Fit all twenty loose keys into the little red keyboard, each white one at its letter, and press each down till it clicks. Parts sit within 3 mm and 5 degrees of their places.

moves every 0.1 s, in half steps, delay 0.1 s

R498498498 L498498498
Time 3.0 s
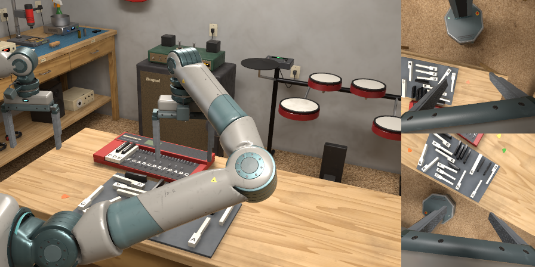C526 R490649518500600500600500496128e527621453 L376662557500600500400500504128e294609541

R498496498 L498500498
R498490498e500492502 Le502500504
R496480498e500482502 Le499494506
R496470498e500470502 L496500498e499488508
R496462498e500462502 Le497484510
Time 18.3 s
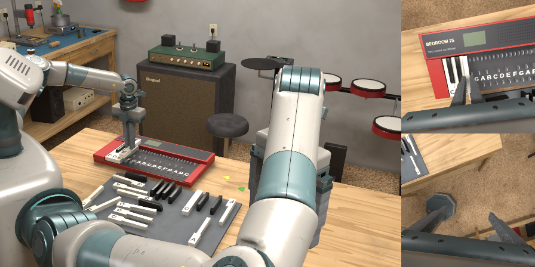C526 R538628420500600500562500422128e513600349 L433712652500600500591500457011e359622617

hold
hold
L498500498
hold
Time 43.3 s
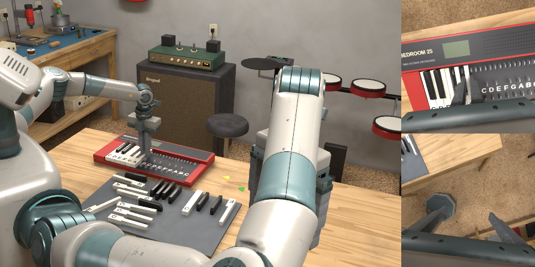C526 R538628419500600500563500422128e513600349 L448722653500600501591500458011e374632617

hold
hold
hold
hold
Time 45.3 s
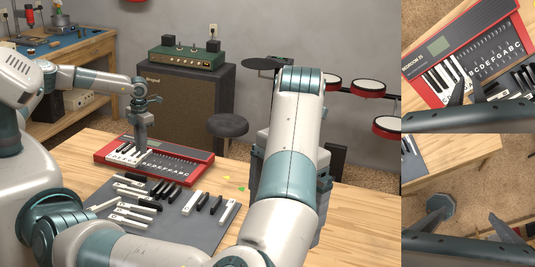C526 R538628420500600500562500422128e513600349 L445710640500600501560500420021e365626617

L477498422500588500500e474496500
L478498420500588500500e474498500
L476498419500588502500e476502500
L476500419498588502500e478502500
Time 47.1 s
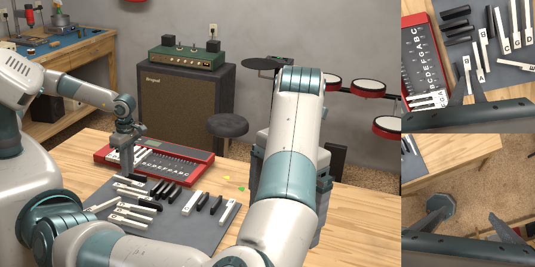C526 R538628420500600500562500422128e513600349 L437715608500600500453500412021e354627617

L500520500
L498520500
L498512500
hold
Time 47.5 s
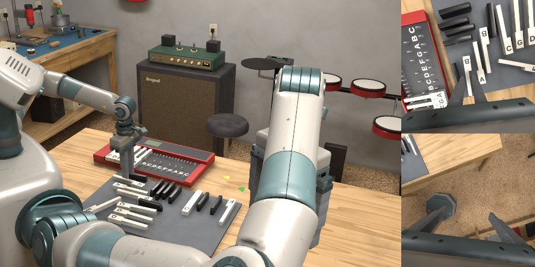C526 R538628420500600500562500422128e513601349 L437718608500600500453500412021e355629617

hold
hold
L498508500
L498516500
L498522500
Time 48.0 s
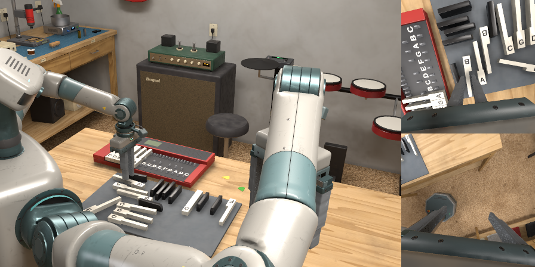C526 R538628420500600500562500422128e513601349 L437719608500600500453500412021e355629617

L498522500
L498518500
L498514500
hold
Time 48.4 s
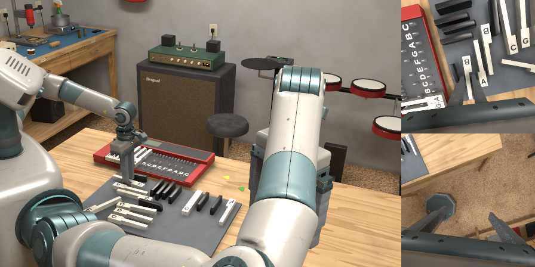C526 R538628420500600500562500422128e513601349 L437723608500600500453500412021e355631617

hold
hold
hold
L498498498500500500479
hold
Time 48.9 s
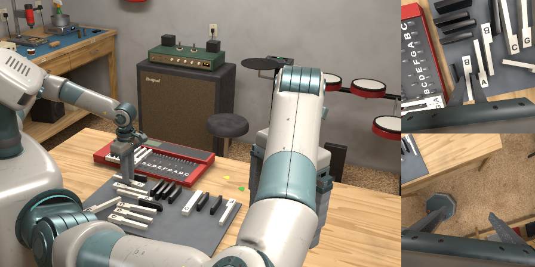C526 R538628420500600500562500422128e513601349 L437724608500600500453500412021e356631617

hold
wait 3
L498466500
L498436502500502500500e494470497
L501420506500510500500
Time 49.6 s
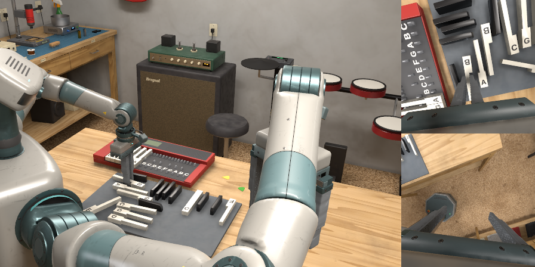C526 R538628420500600500562500422128e513601349 L437723608500600500453500412011e356631617

L505426515500520500500
L511446529500540500500
L518464546500560500500
L524478561500578500500
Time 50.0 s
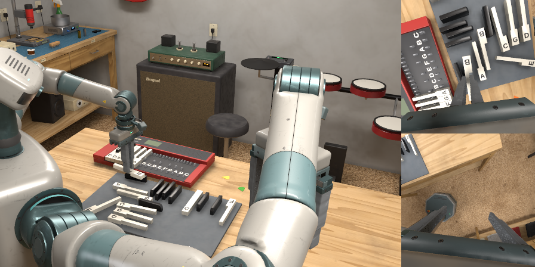C526 R538628419500600500562500422128e513600349 L438712610501600500445500417011e354626617

L528488569500588500500e534496501
L529496571500594500500
L529498573502596500500
L529498571502598500500
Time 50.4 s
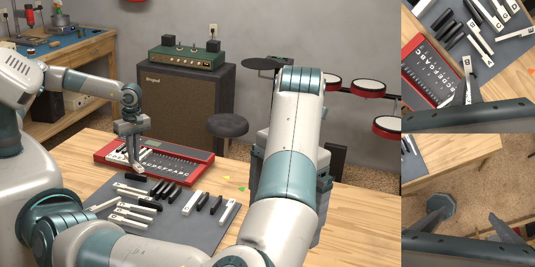C526 R538628420500600500562500422128e513600349 L442709620500600499414500449011e358625617

L529498571502598498500
L529498573502598498500
L529498573502594498500
L528502567502580500500e550508499
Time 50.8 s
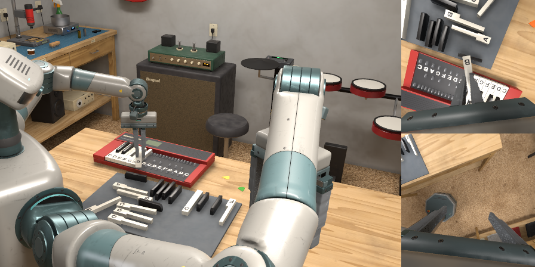C526 R538628420500600500562500422128e513600349 L447709632500600499400500499011e363627617

L525506559502564500500e546508498
L520512544502542500500e540508498
L511518531502526498500e526508498
L506520519e520512500
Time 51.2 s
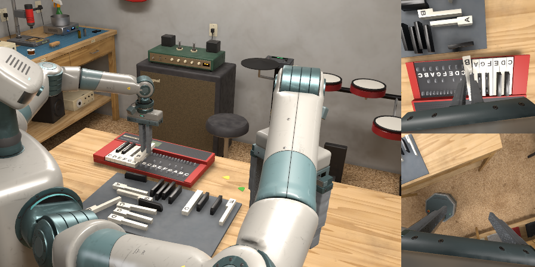C526 R538628420500600500562500422128e513600349 L451710642500600499407500538011e370628617

L501516510
L500510504500502500500
L498504500
hold
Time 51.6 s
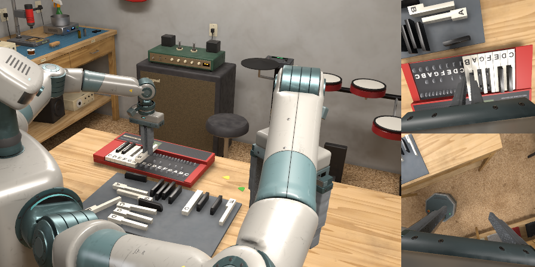C526 R538628420500600500562500422128e513600349 L452713644500600500410500543011e372630617

hold
L498506498
L498512498
L498518498
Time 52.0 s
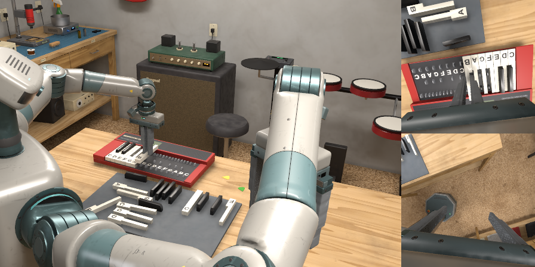C526 R538628420500600500562500422128e513600349 L452714644500600500410500543011e372630617

L500520500
L498518500
L498514500
L498508498
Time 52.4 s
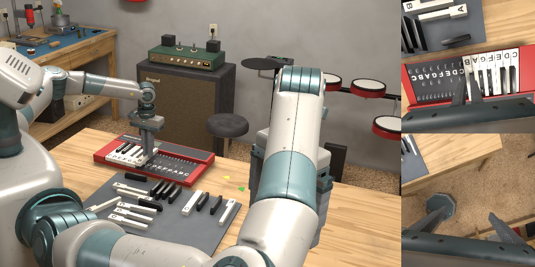C526 R538628420500600500562500422128e513600349 L452717644500600500410500543011e373631617

L498506498
hold
hold
hold
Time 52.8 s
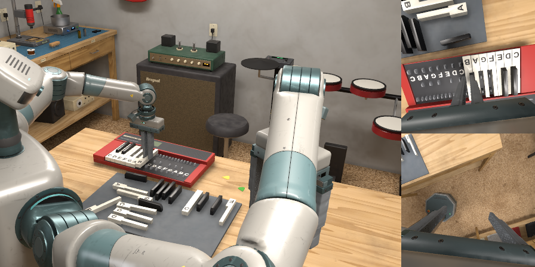C526 R538628420500600500562500422128e513600349 L452718644500600500410500543011e373632618

hold
L498498500500500500510
L498498500500500500505
hold
hold
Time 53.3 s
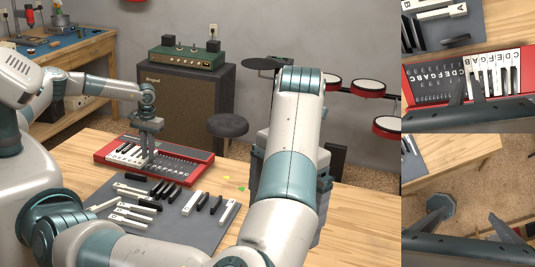C526 R538628420500600500562500422128e513600349 L452718644500600500410500543016e373632618

L498494500
L498486498
L498482498
hold
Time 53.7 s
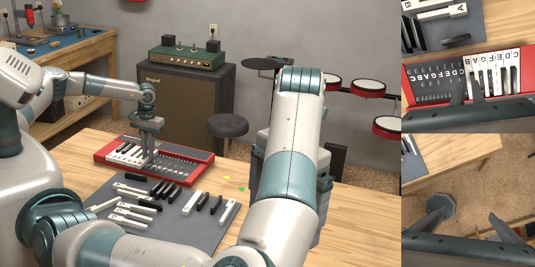C526 R538628420500600500562500422128e513600349 L452718644500600500410500543016e373632618

hold
L498498500
L498498500500500500484
hold
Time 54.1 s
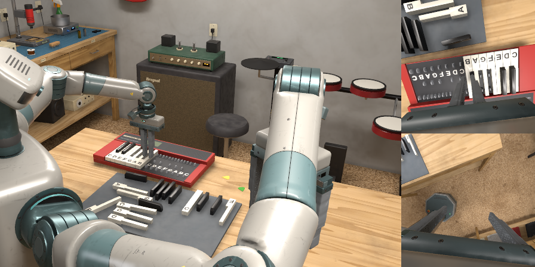C526 R538628420500600500562500422128e513600349 L452716644500600500410500543012e372631617

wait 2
L498500500
L498510500
L498522500
L498530500
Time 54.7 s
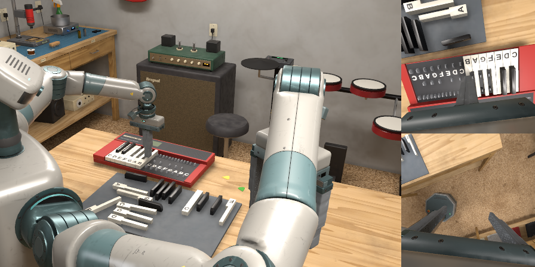C526 R538628420500600500562500422128e513600349 L452717644500600500410500543000e373631617

L498528498
L498528500
hold
hold
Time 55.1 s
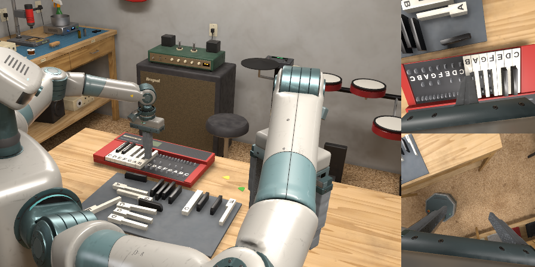C526 R538628419500600500562500422128e513600349 L452718644500600500410500543000e373633618

hold
L496506500
L496488500
L496472498
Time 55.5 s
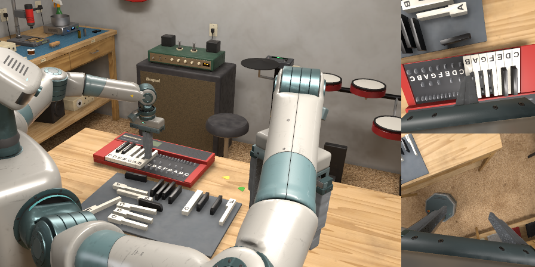C526 R538628419500600500562500422128e513600349 L452718644500600500410500543000e373633617

L496458496500498498521
L496454484500492498500
L495460467500480498500e490474499
L496474441500462500500
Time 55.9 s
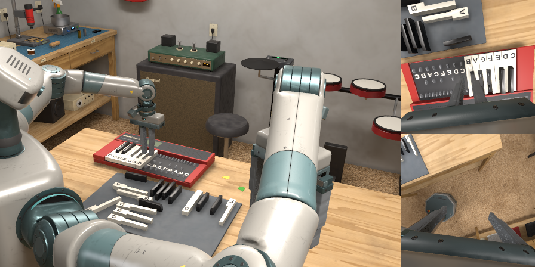C526 R538628420500600500562500422128e513600349 L452713643500600500409500541021e372631618

L494484413500442500500
L495490387500426500500
L492494371498416500500
L491496365498412500500
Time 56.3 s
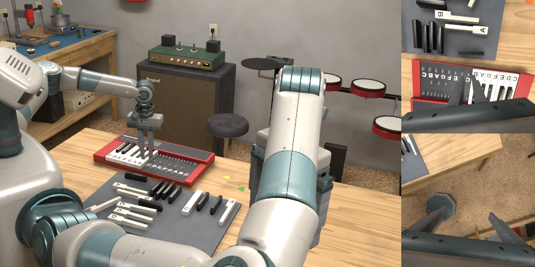C526 R538628420500600500562500422128e513600349 L452711630500600501401500511021e369627617

L489498360498408500500e502486498
L489500360498408500500e512484497
L491500361498408500500
L491498361498408500500
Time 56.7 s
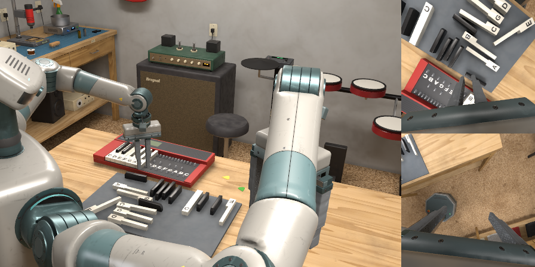C526 R538628420500600500562500422128e513600349 L451710608500600501407501463021e368625617

L491498359496408500500
L491498359498408500500
L491500363498410500500e557488491
L492504373498422500500e561488490
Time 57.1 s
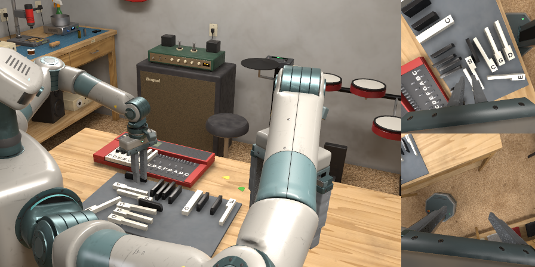C526 R538628420500600500562500422128e513600349 L450710586500600501437501423021e372623617

L493508387498438500500
L492514413498460500500
L494520437498476500500
L495522463
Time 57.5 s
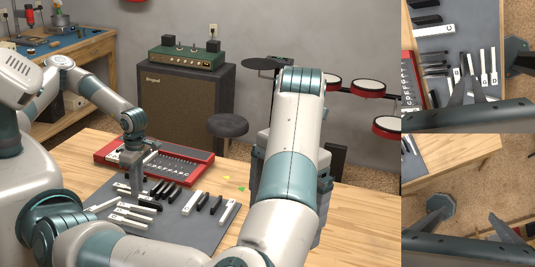C526 R538628419500600500562500422128e513600349 L450712569500600501465501406021e382621615

L496520482
L497514494
hold
hold
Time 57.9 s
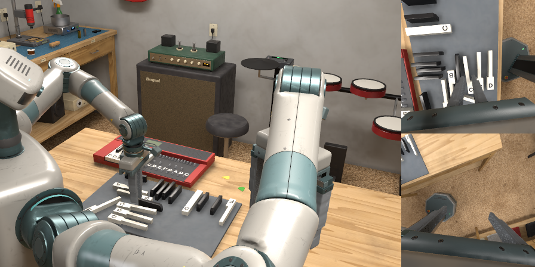C526 R538628420500600500562500422128e513600349 L450715566500600500468500405021e385623615

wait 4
L496498502
hold
hold
L498500502
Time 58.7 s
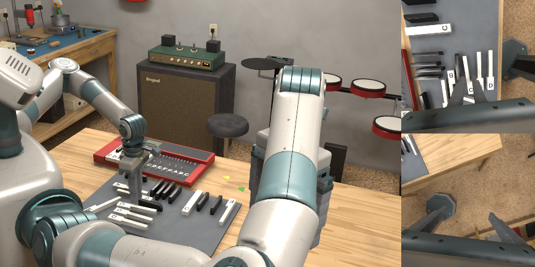C526 R538628419500600500562500422128e513600349 L450715566500600500468500405021e385624615

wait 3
L498506500
L498514502
L498520502
L498520502
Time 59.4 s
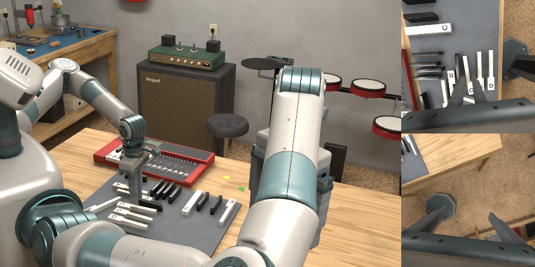C526 R538628419500600500562500422128e513600349 L450716566500600500468500405021e385624615

L498514500
hold
hold
hold
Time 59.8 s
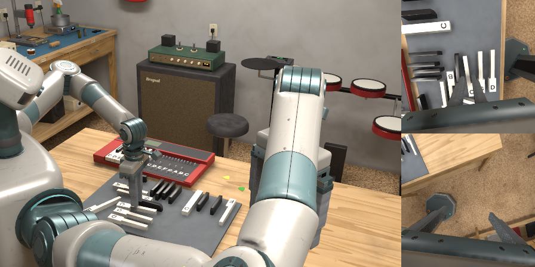C526 R538628420500600500562500422128e513600349 L450719566500600500468500405021e385626615

L498506500
L498516500
L498522500
L498524500
L496518498
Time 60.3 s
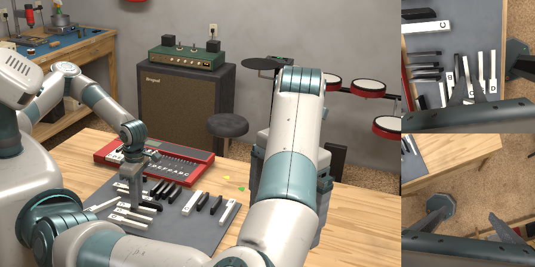C526 R538628419500600500562500422128e513600349 L450721566500600500468500405021e385627615

L496514500
hold
hold
L498500500
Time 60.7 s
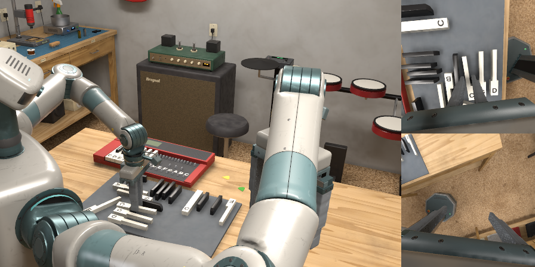C526 R538628419500600500562500422128e513600349 L450724566500600500468500405021e386629615

hold
hold
L498498500500500500479
hold
hold
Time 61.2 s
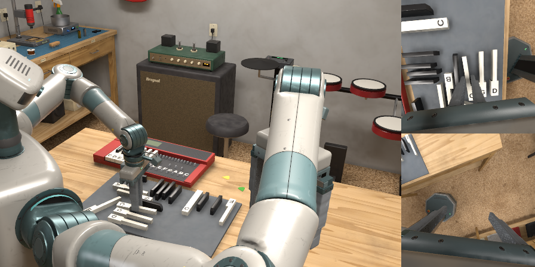C526 R538628419500600500562500422128e513600349 L450724566500600500468500405012e386629615

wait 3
L496468500e498476498
L498438502500498500500
L499420512500492500500
L499426528500484500500
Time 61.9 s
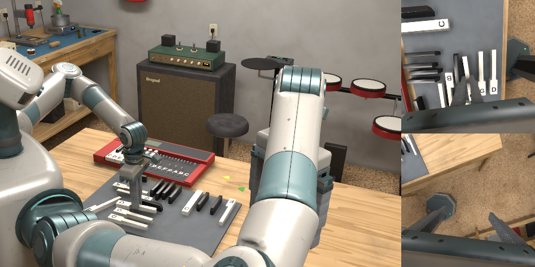C526 R538628420500600500562500422128e513600349 L450720566500600500468500405011e386626615

L502446558500466500500
L504462587500450500500
L506480611498436500500e447494507
L508488625500428500500
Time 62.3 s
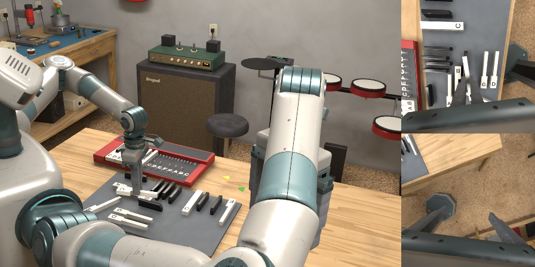C526 R538628419500600500562500422128e513600349 L450710573500600500482500402011e380622616

L507494633500424500500
L509498635502422500500
L509498635502422500500
L509500635502422500500
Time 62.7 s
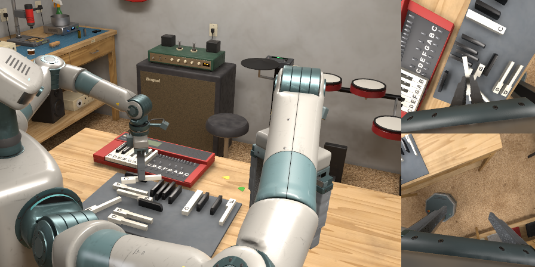C526 R538628420500600500562500422128e513600349 L452709593500600499523499403011e372622617

L509498635502420500500
L509498635502420498500e502502500
L509498637502420498500
L509500635502424500500
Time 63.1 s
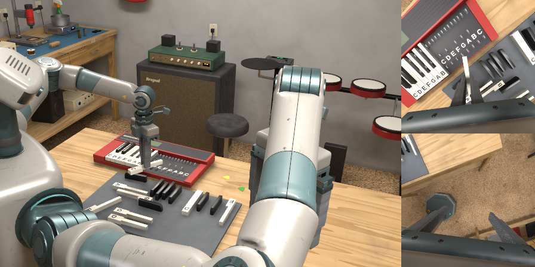C526 R538628420500600500562500422128e513600349 L453709615500600499562499421011e370624617

L508502625502436500500
L508506609502450500500
L504512585502466500500
L504516561504480500500
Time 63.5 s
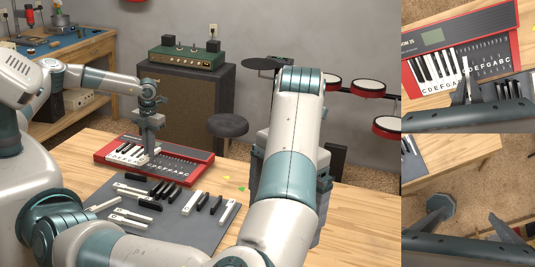C526 R538628420500600500562500422128e513600349 L454710635500600499586499450011e373625617

L501518534
L501518514
L500512504
L498506500500500498500
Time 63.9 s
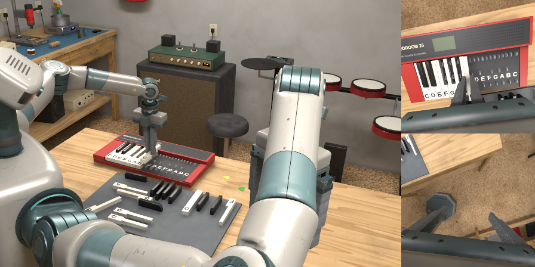C526 R538628420500600500562500422128e513600349 L455713643500600500591500458011e375627617

L498500500
hold
hold
hold
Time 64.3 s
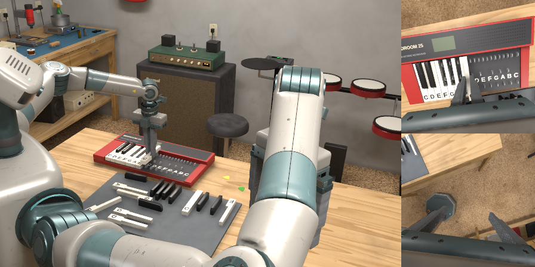C526 R538628420500600500562500422128e513600349 L455713643500600500591500458011e375627617

hold
L498498498
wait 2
L500504498
L500510498
L500518498
L498520498
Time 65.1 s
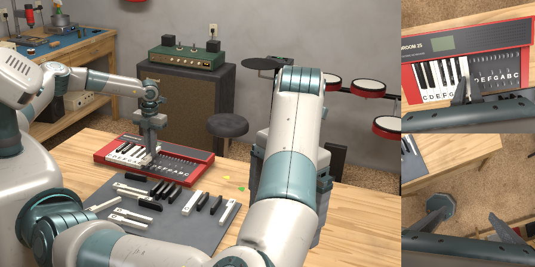C526 R538628420500600500562500422128e513600349 L455714643500600500591500458011e375628617

L498518498
L498514500
L498510500
L498506500
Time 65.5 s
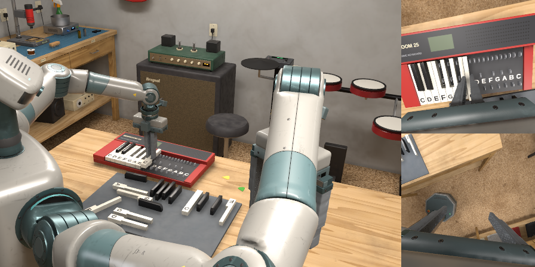C526 R538628420500600500562500422128e513600349 L455718643500600500591500458011e376629617

hold
hold
hold
L498500498500500500510
L498498498500500500505
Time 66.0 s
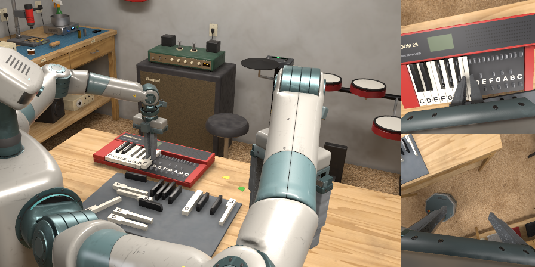C526 R538628420500600500562500422128e513600349 L455718643500600500591500457011e376630617

hold
L498490500
L498484500
hold
